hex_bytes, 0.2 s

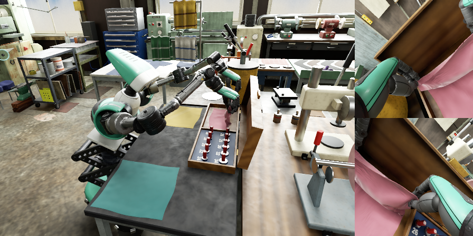R 245 494 983, 9 100 -3, 99 -10 -14, 0, tips 14 40 126, 24 49 125, 7 53 127, -10 43 56, -22 42 51. L 298 482 1173, 9 100 -2, -92 9 38, 0, tips 14 -46 122, 24 -53 126, 5 -52 125, -10 -43 56, -22 -42 51. Base. Camera 606, -2 47 88, 100 3 0

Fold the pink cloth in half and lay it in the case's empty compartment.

80C79F80B81280D804FFF80080080080080080080080080080080080080080080080787F80F7F08037FEFFF800800800800800800800800800800800800800800800800800800
